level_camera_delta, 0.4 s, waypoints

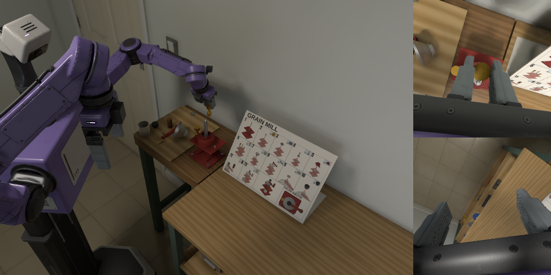R -216 484 525, 0 100 0, 7 0 100, 94. L 8 794 1133, 25 90 36, 81 1 -59, 25. Base. Camera 1085, 0 66 75, 100 1 0

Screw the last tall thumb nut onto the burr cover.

R500500500500500500500 L525534438500506499491
